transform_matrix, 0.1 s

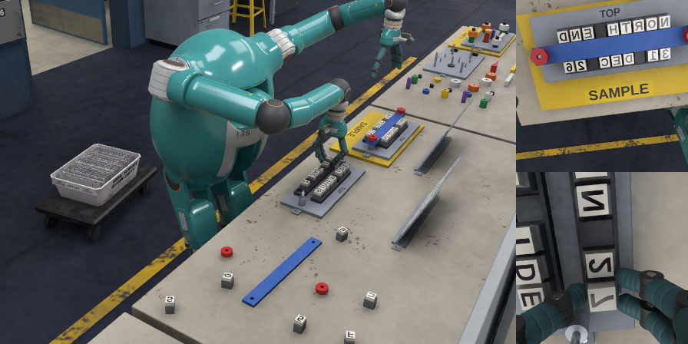R 334 162 50, -2 0 -100, -98 -18 2, 21, tips 0 -19 145, 12 18 147, -12 19 147. L 276 517 248, 1 0 -100, 3 -100 0, 126, tips 0 75 145, 12 -74 147, -12 -74 147. Base. Camera 1284 -1199 954, -58 63 -51, 72 70 4
right matrix: 0.181 -0.983 -0.016 0.334 -0.983 -0.181 0.003 0.162 -0.006 0.015 -1.000 0.050; gripper: 0.021; thumb: 0.000 -0.019 0.145; index: 0.012 0.018 0.147; middle: -0.012 0.019 0.147
left matrix: 1.000 0.026 0.006 0.276 0.026 -1.000 0.000 0.517 0.006 0.000 -1.000 0.248; gripper: 0.126; thumb: 0.000 0.075 0.145; index: 0.012 -0.074 0.147; middle: -0.012 -0.074 0.147
base: 0.000 0.000 0.000

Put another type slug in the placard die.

right matrix: 0.180 -0.984 -0.015 0.334 -0.984 -0.180 0.004 0.162 -0.007 0.014 -1.000 0.045; gripper: 0.006; thumb: 0.000 -0.010 0.142; index: 0.012 0.010 0.145; middle: -0.012 0.011 0.145
